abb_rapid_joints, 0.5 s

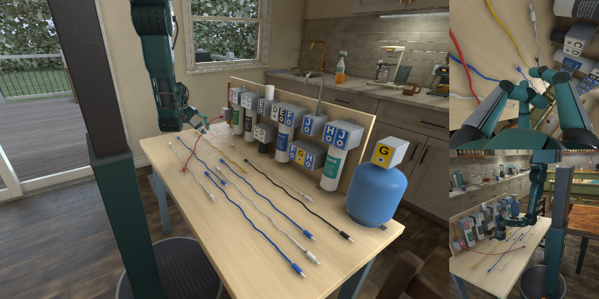R joints -62 6 105 -10 -101 117, 335 225 132, 51 -49 -71, 26 -70 67, 27, tips 0 29 107, 16 9 152, -15 9 153. Torso joints 762. Base. Camera -134 -735 579, 47 75 -46, 85 -53 0
MoveAbsJ [-61.6,6.2,105.0,-9.5,-101.1,117.1], vmax, fine, tool0;
g_MoveTo 27.2;
Set_thumb [0.0,29.3,106.7];
Set_index [16.0,9.2,152.1];
Set_middle [-15.5,8.9,152.7];
Set_torso [761.8];
Set_base [0.0,0.0,0.0];

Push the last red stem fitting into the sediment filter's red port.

MoveAbsJ [-61.3,1.9,106.5,-8.5,-106.2,138.6], vmax, fine, tool0;
g_MoveTo 27.4;
Set_thumb [0.0,29.2,106.8];
Set_index [15.9,9.2,151.5];
Set_middle [-16.2,8.8,151.8];
